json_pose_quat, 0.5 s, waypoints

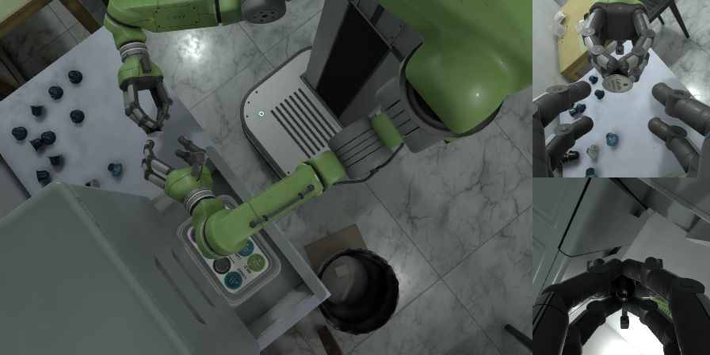R 436 -127 221, 39 92 3, -77 34 -54, 0, tips 19 -5 147, 18 7 147, -18 7 146, -18 -6 147. L 446 -62 238, -2 -86 -51, -76 35 -54, 53, tips 19 34 146, 18 -35 147, -18 -35 146, -18 35 147. Base. Camera 371 177 1230, -5 -6 -100, -78 63 0
{"right": {"position": [0.436, -0.127, 0.221], "rotation": [0.686, -0.534, 0.448, 0.211], "gripper": 0.000, "thumb": [0.019, -0.005, 0.147], "index": [0.018, 0.007, 0.147], "middle": [-0.018, 0.007, 0.146], "ring": [-0.018, -0.006, 0.147]}, "left": {"position": [0.446, -0.062, 0.238], "rotation": [0.218, 0.361, -0.791, 0.444], "gripper": 0.053, "thumb": [0.019, 0.034, 0.146], "index": [0.018, -0.035, 0.147], "middle": [-0.018, -0.035, 0.146], "ring": [-0.018, 0.035, 0.147]}, "base": [0.000, 0.000, 0.000]}

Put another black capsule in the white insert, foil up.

{"right": {"position": [0.420, -0.113, 0.243], "rotation": [0.709, -0.528, 0.409, 0.227], "thumb": [0.019, 0.001, 0.144], "index": [0.018, -0.001, 0.143], "middle": [-0.018, 0.000, 0.143], "ring": [-0.018, 0.002, 0.143]}, "left": {"rotation": [0.218, 0.361, -0.790, 0.444], "thumb": [0.019, 0.035, 0.146]}}
